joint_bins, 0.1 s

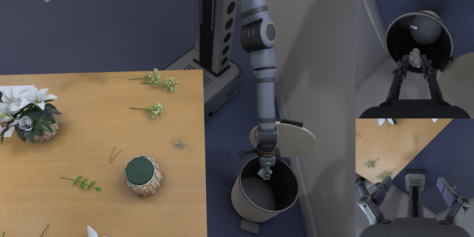R joints 110 -23 5 8 -113 25, 603 26 1055, 0 0 -100, 0 -100 0, 106. L joints 13 41 22 39 -39 -84, 313 680 426, 5 29 -96, -70 -67 -24, 31. Torso joints 543. Camera 719 708 1354, -30 -43 -85, -73 68 -8

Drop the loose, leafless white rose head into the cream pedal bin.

128 128 129 128 128 128 255 129 128 127 128 128 128 149 128
